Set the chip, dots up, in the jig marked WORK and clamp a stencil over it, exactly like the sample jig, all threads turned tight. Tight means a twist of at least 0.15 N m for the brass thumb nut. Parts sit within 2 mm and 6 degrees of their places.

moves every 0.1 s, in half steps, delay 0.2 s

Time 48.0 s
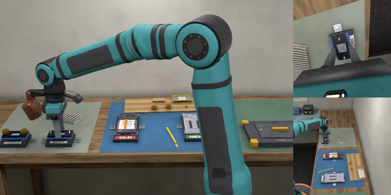C524 R419669559500600501498501400040

R502500496
R502500498
R504498498500500500500
R504494500500496500500
R504494502500492500500
R504496504500490500500
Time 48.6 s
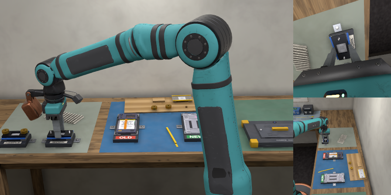C524 R419669559500600501497501400040

R504500504
R504502504
R504504504500500500500
R502504502500504500500
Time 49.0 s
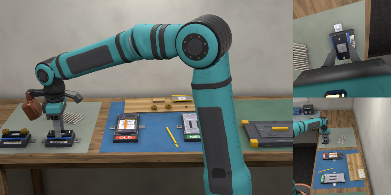C524 R419669559500600500500500400040

R502502502502510500500
R502502500502512500500
R502502500502510500500
R504502500
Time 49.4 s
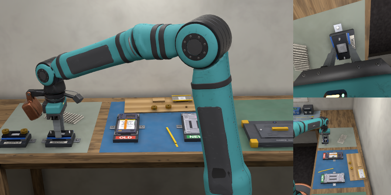C524 R419669559500600500498500400040

R506500500502506500500
hold
R506502500
R506502498
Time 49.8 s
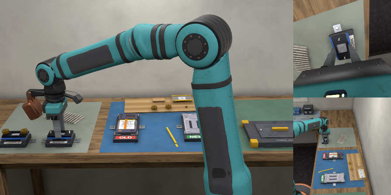C524 R419669559500600500495500400040

R508502496
R508502494
R508500492
hold
R506498494500498498500
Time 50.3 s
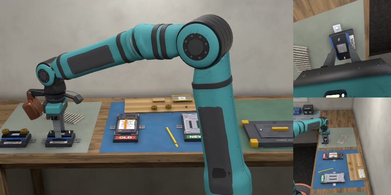C524 R420669559500600501495501400040

R502496496500494498500
R500494498500490498500
R496496502500490498500
R494500504498490500500
R496502504498492500500
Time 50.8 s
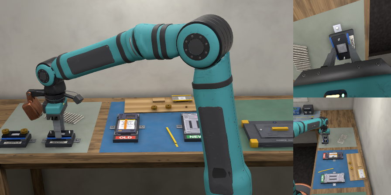C524 R420669559500600501497501400040

R496504504500496500500
R498504502502500500500
R500502502502504502500
R502500500502506502500
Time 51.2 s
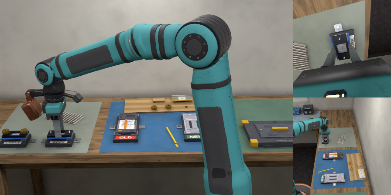C524 R419669559501600500501500400040

R504498500502508502500
R506494498
R508494496
R508498496500500500500
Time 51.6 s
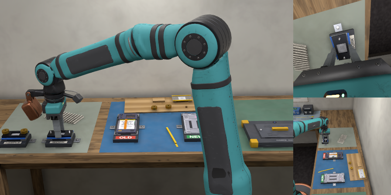C524 R419669559501600500498500400040

hold
R506502498
R506504498
R504502498500500500500
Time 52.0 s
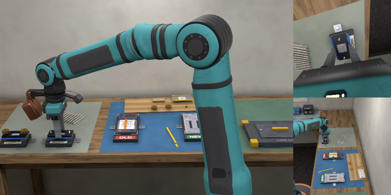C524 R419669559500600501498501400040

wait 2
R502502498
R502502496
R500502496
R498502496
R496502496
R494502496
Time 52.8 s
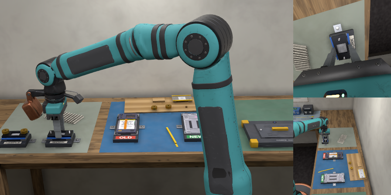C524 R419669559500600501498501400040

R494502498
hold
R496502500500498502500
R500500502
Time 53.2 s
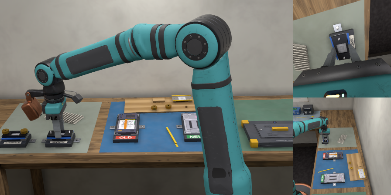C524 R419669559501600501498501400040

R502502502500496502500
R506502504
R508502502502500502500
R510500502502504500500
hold
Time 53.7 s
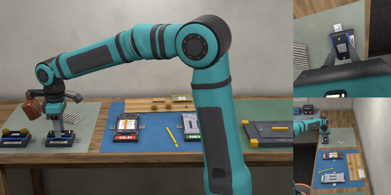C524 R419669559500600500500500400040

R508502500
R506502500
R504502500
R504500500
R502498500
R500494500500498498500
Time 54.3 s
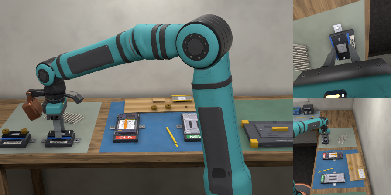C524 R419669559500600500498500400040

R498494498
R498496498500496500500
R498500496
R500502498
R500504498
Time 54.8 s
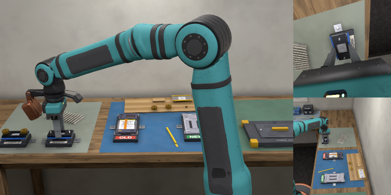C524 R419669559501600500499500400040

R500504498500500500500
hold
R502504500500502500500
R500502500
hold
R500502502
R500502504
R500502506
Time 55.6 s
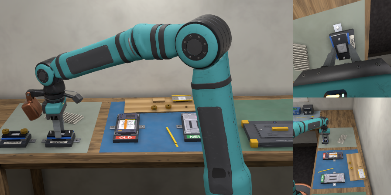C524 R419669559501600500499500400040

R502500506
R502502508
R504500506
R506496504
R506494500502500500500
R506496498502502500500
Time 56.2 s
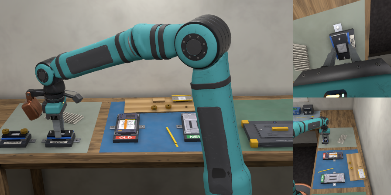C524 R419669559501600500498500400040

R506498496502504500500
R504500494502506500500
R504502496
R504504496
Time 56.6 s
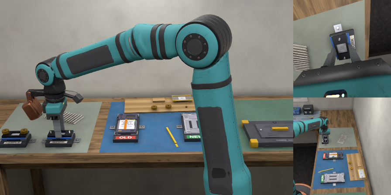C524 R419669559500600501497501400040

R504502498500500500500
R502502498
R502502498500496500500
R500502500
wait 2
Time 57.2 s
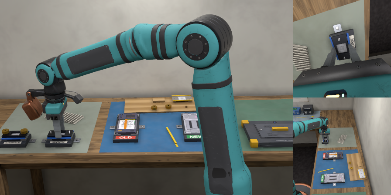C524 R419669559500600501497501400040

R502502500500498500500
hold
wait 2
R502498500500500500510
R502498500500500500509
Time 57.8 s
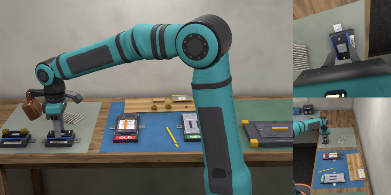C524 R419669559500600500498500400040

hold
R502494498
R502488500
R504466500
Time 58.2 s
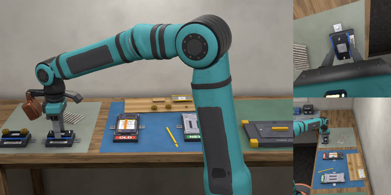C524 R419669559500600500498500400049

R506440502
R520424512502498500500
R536424523502496500500
R567442543500490500500
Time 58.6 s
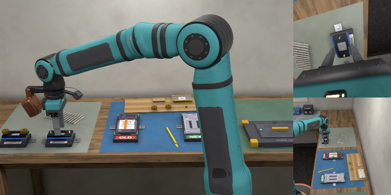C524 R420663559500600500499500400049

R593464563500486500500
R616480578500478500500
R630490589500472500500
R638494593500464500500
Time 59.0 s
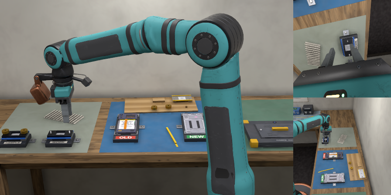C524 R429656565500600501503501400049

R640496594500458498500
R641496595500452498500
R641498596500450498500
R641496596500448498500
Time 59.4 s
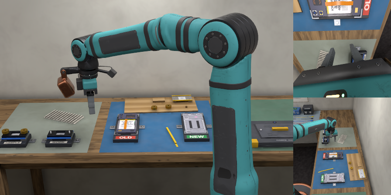C524 R449655579500600500521500402049

R640498594501448498500
R641498595501450498500
R641500595501454498500
R641512596501460498500
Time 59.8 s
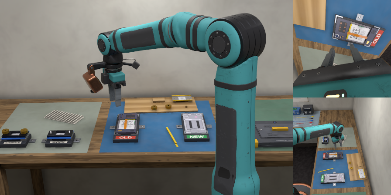C524 R472655596500600500549500413049

R639526595501466498500
R628544586501472498500
R611556576501480498500
R584554556501486498500
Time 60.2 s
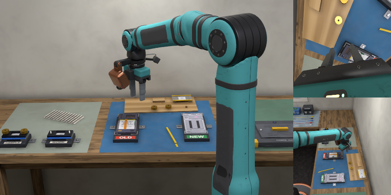C524 R492658610500600500565500424049

R555542537
R530526520
hold
R504504501
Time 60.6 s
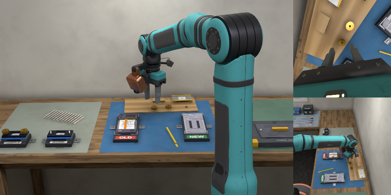C524 R503665617500600500570500428049

hold
hold
hold
hold
hold
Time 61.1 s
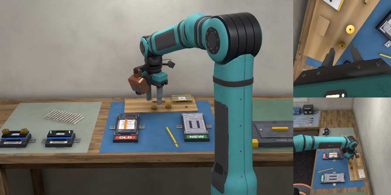C524 R504666618501600501570500428049

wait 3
R500504497500500500488
R499512496
R499526496
R500538497
R500538500
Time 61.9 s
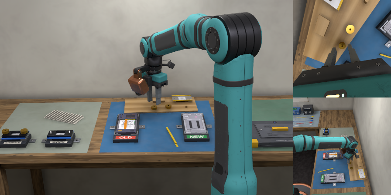C524 R504667617501600501570500428037

R500532500
R501518499
R500508497
hold
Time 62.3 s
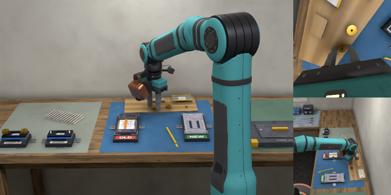C524 R503673618501600501570500428037

hold
hold
R501498499500500500483
hold
hold
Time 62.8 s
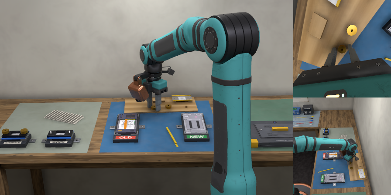C524 R503674617501600501570500428036

hold
R501496499
R501490499501500501495
R499478499
R491454492500498500500
R480430483500492500500
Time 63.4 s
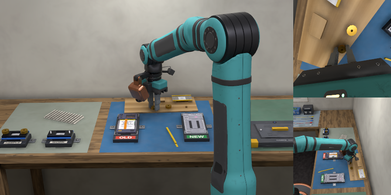C524 R504673617501600501570500428024

R459412465500480500500
R433408445500464500500
R408424425500446500500
R387448410500432500500
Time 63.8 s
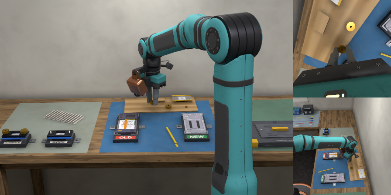C524 R500664615501600501573500432024

R375472402498422501500
R371486397498416501500
R370494395498414501500
R368498395498412501500
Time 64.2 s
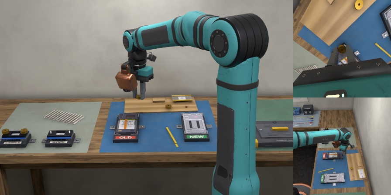C524 R484656602501600501592500461024

R367500394498412500500
R368500394498410500500
R367500393498410500500
R368500394498412500500
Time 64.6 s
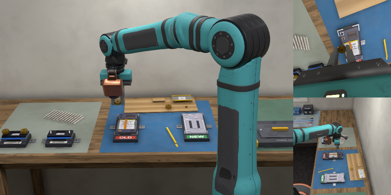C524 R466656589501600501600499499024

R368500396498414500500
R373500398499420502500
R387500408499430502500
R403502421499444502500
